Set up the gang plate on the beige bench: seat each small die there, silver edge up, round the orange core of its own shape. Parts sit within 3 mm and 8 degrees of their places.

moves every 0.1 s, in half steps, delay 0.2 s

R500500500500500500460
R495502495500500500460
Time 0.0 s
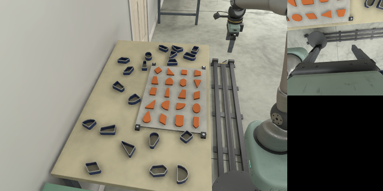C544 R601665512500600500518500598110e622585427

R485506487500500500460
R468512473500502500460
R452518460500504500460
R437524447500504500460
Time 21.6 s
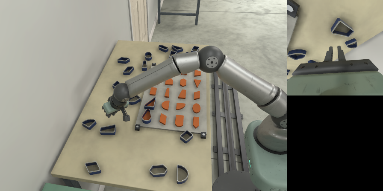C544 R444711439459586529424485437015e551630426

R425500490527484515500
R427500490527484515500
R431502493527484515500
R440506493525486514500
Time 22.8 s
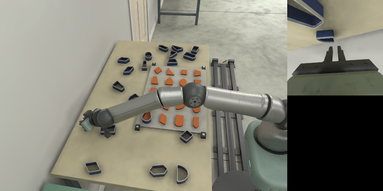C544 R414715435435560546443500418015e539654410

R500520502
R500538502
R500538500
R500524500e498518509
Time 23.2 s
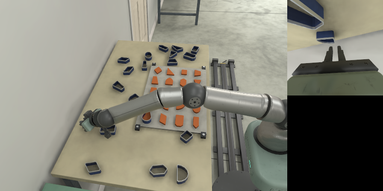C544 R414717435435560546443500418015e539655410

R500514500e498512509
Re498504502
R500498498
R500500500500500500485
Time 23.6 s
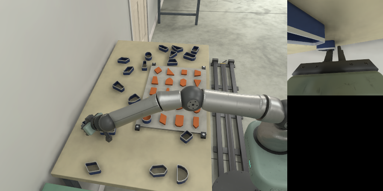C544 R414723435435560546443500418015e538659411

hold
hold
hold
R500496500
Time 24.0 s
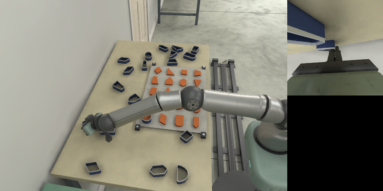C544 R414723435435560546443500418001e538659411

R500482500
R502466500500502500500
R511452504500508500500
R522450506500516498500
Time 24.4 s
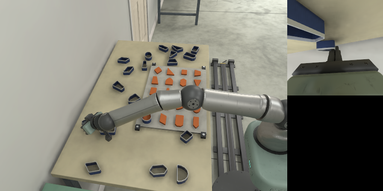C544 R414719435435560546442500418001e538657411

R535456512500526500500
R546470516500532500500
R552484518500536500500
R555494520500538500500
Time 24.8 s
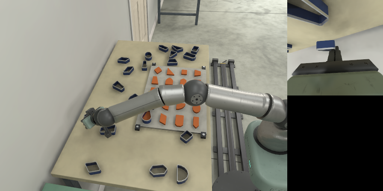C544 R421710438444560557429500430001e540648409

R554500518500538500500
R555500520500538500500
R555502520500538498500
R554500518500538498500
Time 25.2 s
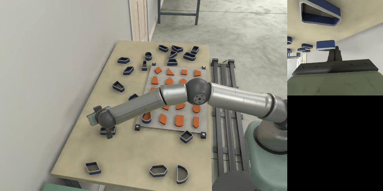C544 R433709442462561570412499453001e541645406

R556500518500538500500
R557500520502538500500
R559500519502538498500
R559502519500538500500
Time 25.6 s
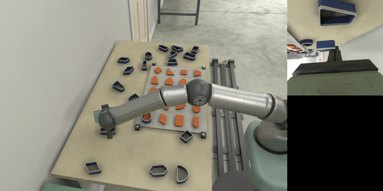C544 R446709446484560578402500480001e541646405

R559500519500538500500
R559500519500538500500
R559500519500538500500
R561498519500538498500
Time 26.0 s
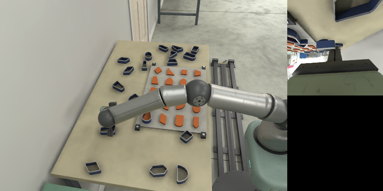C544 R459709450507561579400500509001e541646406

R560500517500538498500
R560500517500538500500
R563500518500538500500
R563500518500536500500
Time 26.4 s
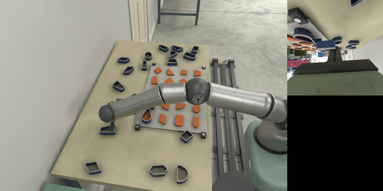C544 R472709454530561574407500537001e541646409

R562500517500536500500
R562500517500538500500e506492533
R562498515500538498500
R564498514500538498500
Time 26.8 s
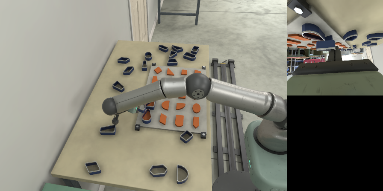C544 R486709458549561563421500562001e542644415

R564500514500538500500
R566500514500538500500
R564500514500538500500
R563500512500536500500
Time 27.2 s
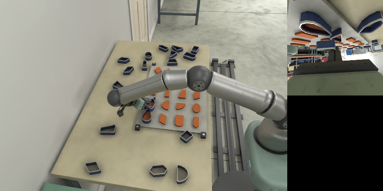C544 R498709461563561548439500580001e544641420

R565500512500538500500
R565498512500538500500
R565500512500538500500
R563500510498536500500
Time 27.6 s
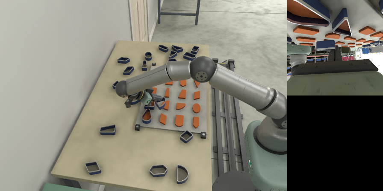C544 R515709464575561526468499595001e550635429

R565498510498536500500
R565500510500538498500
R565508508500538498500
R560516507500536500500
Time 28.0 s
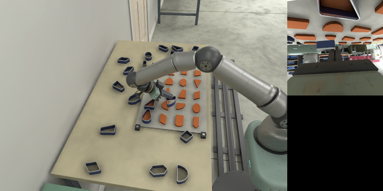C544 R529709466579561503496500600001e556629436

R546520505500528500500
R529524505500518500500
R513520502
R504510501
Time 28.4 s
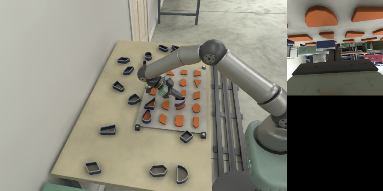C544 R539713468579560487516500599001e559627440

R500506498
hold
hold
hold
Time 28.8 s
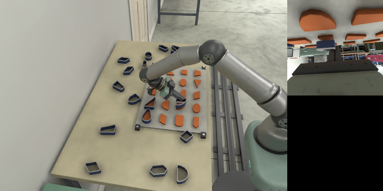C544 R540715468578561486518500598001e559627441

R500506500
R500514500
R500518500
R500516500
R500514500
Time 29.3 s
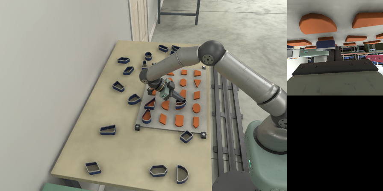C544 R540718468578561486518500598001e559629442

R500512500
hold
hold
R500502500500500500514
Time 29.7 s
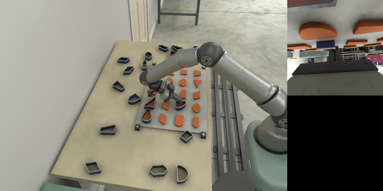C544 R540720468578560486518500598001e558630442

hold
hold
hold
R500496500
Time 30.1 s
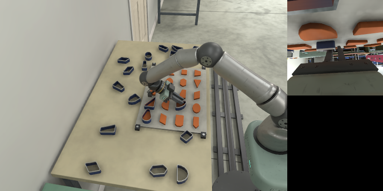C544 R540721468579560486518500598015e558631442

R500478500
R498460498498500502500
R490456492499500506500
R480464481500500510500
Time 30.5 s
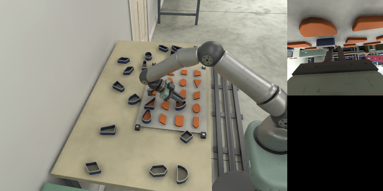C544 R540716467578561486518500598015e559628441

R461480465499498516500
R445494449499498525500
R433500438500498531500
R426500431498496533500
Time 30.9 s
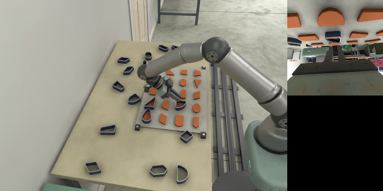C544 R532711460570571486517503599015e561622437

R419502428498494531500e502486477
R421502428500494531500
R421502428500496531500
R421502428497496529500
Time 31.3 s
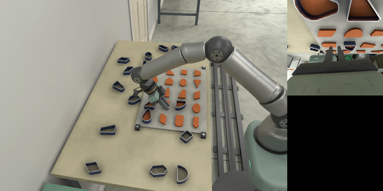C544 R515711444551585488511507599015e562618431

R421502430499494529500
R421502430499494529500
R421500428499494527500
R421504428499494527500
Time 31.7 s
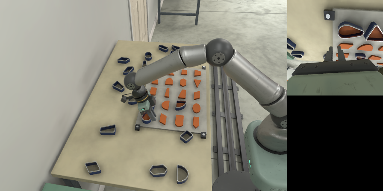C544 R497711428532594489505510599015e560618425

R421504426501494526500
R423502427501494526500
R423502427501494526500
R421502430501494526500
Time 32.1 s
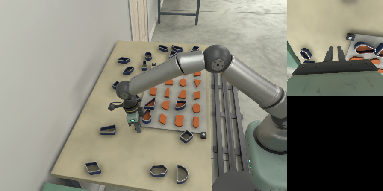C544 R480712412514599490499510599015e556620417

R421502428501494526500
R421502428503494526500
R421498430503492526500
R421500430503492526500
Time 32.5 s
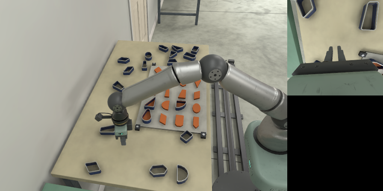C544 R465712398497600491493508599015e552624411

R421500428503494526500
R423500427503494526500
R431502438503494524500
R443506450504496520500
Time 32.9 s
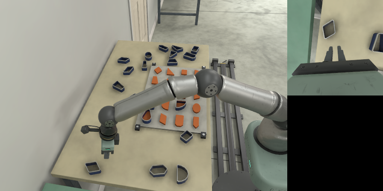C544 R447712382479597493486504599015e547632401

R459514465503498514500
R473518479502498510500
R488516490
R497510496
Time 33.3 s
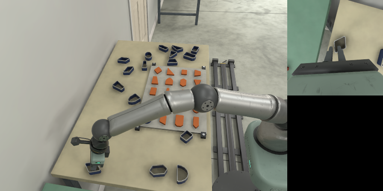C544 R436714371467594494483500599015e543641393

R500506500
hold
hold
R500520502
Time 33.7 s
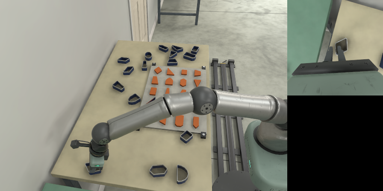C544 R435716371465594494483500599015e542643392

R500540502
R500540500
R500524500
R502512500
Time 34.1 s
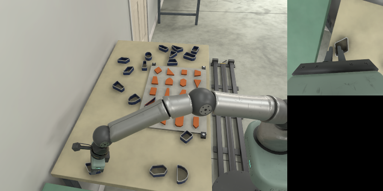C544 R435722371466594494483500599015e542646392

hold
hold
R500500500498500500485
hold
hold
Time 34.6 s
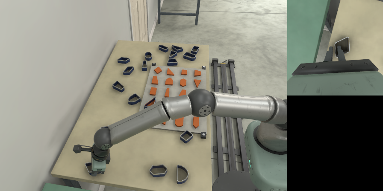C544 R436724371465594494483500599015e541646392

hold
R500496500
R500482500
R500466502
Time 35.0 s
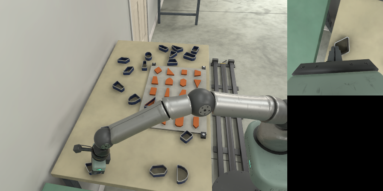C544 R436724371465594493483501599001e541646393

R505452513500502500500
R511448526502506500500
R520456549502510500500
R529470568500516500500
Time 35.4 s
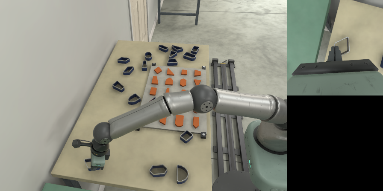C544 R437714374465594495485500599001e544640394

R537484587500520500500
R541492594500522500500
R541498598500522500500
R541500598500522500500
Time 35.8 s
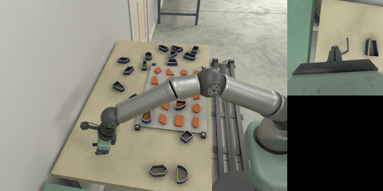C544 R444710392465594500499500600001e550626401

R543500598500524500500
R542500600500524500500
R542498600500522500500
R542500600500522498500
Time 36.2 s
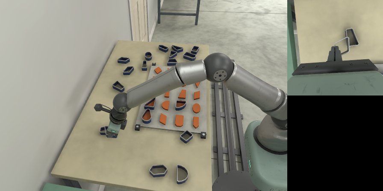C544 R452710411465593505515500599001e555619407

R541500598500522498500
R542500600502524500500e521482537
R544500600502524500500e521486537
R542498600500522500500e518488531
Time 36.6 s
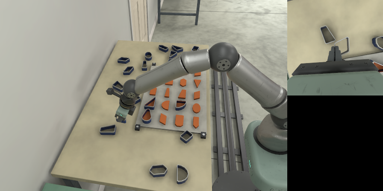C544 R463710436467594512534500594001e561613417

R542500600500522500500e516492530
R542500600500524500500
R544500602500524500500
R542498602500522500500
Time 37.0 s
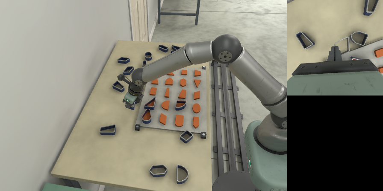C544 R471711455469594517548500588001e564611422

R542498602502522500500
R542500600502522500500
R542500600500522500500
R544500602500524500500
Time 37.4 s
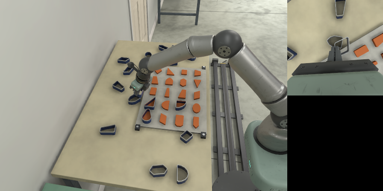C544 R480710478472594522563500578001e567611429

R544500602500524500500
R542500602500522500500
R542500602500522500500
R544500602502522500500
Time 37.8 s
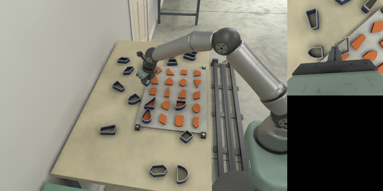C544 R491710504477594527577500564001e569615440

R544498603502524500500
R544502600500524500500
R537508589500520500500
R532516573500516500500
